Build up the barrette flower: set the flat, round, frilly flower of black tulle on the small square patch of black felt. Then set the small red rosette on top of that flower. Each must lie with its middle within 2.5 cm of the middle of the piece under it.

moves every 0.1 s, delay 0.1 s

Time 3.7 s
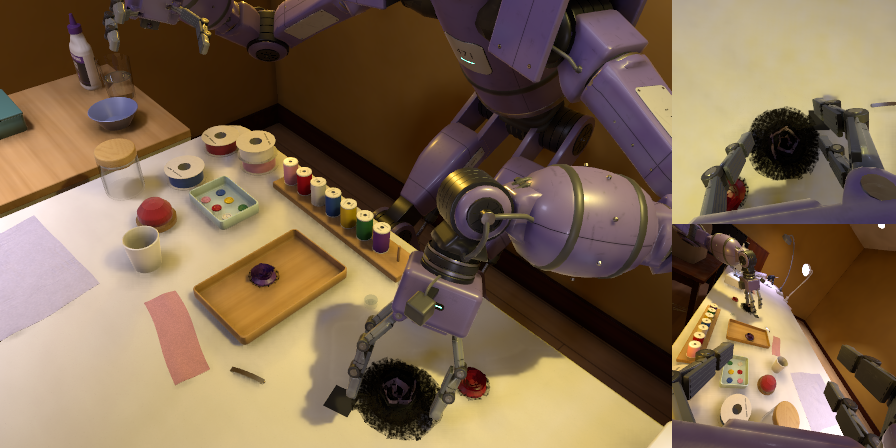C541 R428608485526524406413464467128e460650584 L518662356469588463407481532090e619624388

L499504501
L500504500
L500505500
L500505500
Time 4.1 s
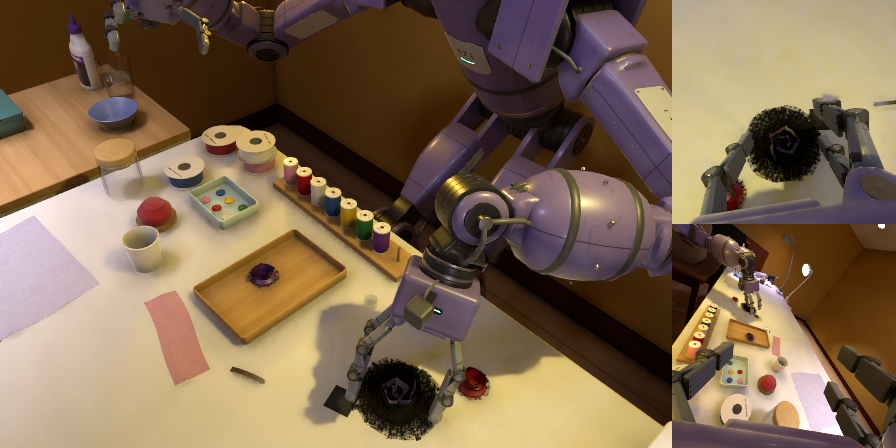C541 R428608485526524406413464467128e460649584 L518664356470588463407481532090e619625389

L500505500
L500505500
L500506500
L500500500
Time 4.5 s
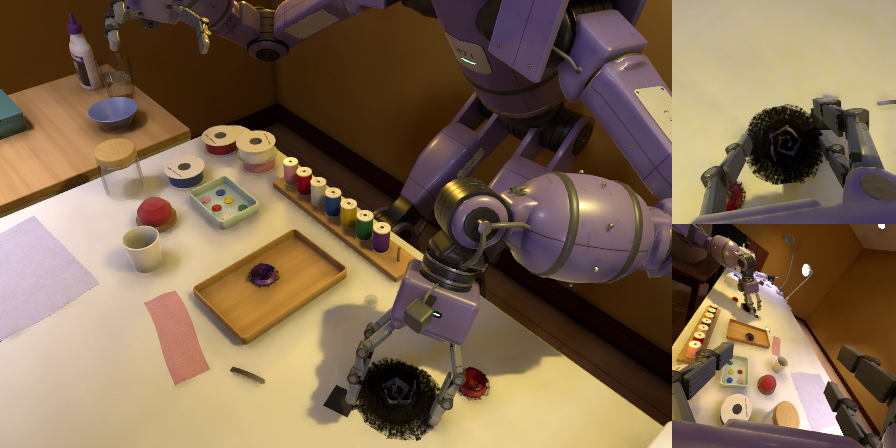C541 R428608485526524406413464467128e460649584 L518665356470588463407482533090e619626389

hold
L499500500
hold
hold
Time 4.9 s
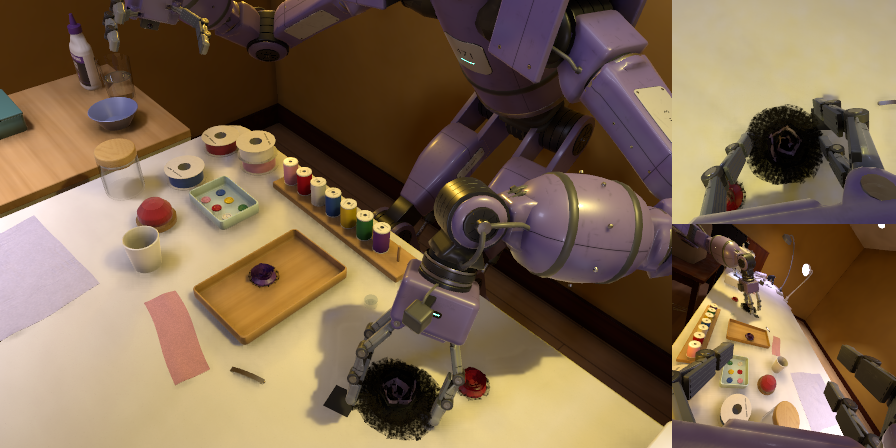C541 R428608485526524406413464467128e460650584 L518665356470588463407482533090e619625389

hold
L500501500500500500460
L500500500500500500460
L500500500500500501460
L499500500500500501460
L499501500501500500468
